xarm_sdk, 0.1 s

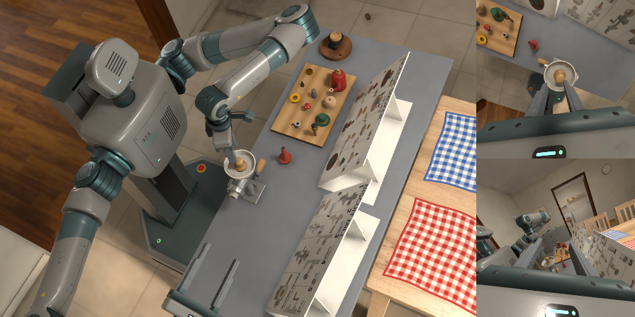R 543 -296 1189, -1 100 0, 84 1 -55, 70. L 371 25 1045, -1 0 -100, 50 -86 -1, 41. Base. Camera 925 -473 2275, -37 34 -86, 87 46 -19
right.set_servo_cartesian([543.2, -296.3, 1189.1, -90.0, -56.8, 0.5])
right.set_gripper_position(463)
left.set_servo_cartesian([370.6, 24.8, 1044.6, -179.7, 0.3, 30.3])
left.set_gripper_position(270)
base.move(0.0, 0.0, 0.0)

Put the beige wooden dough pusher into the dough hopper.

right.set_servo_cartesian([543.1, -296.2, 1189.1, -90.1, -56.8, 0.6])
left.set_servo_cartesian([335.8, 42.3, 1076.0, -179.5, 0.4, 30.3])
left.set_gripper_position(463)
base.move(0.0, 0.1, 0.0)
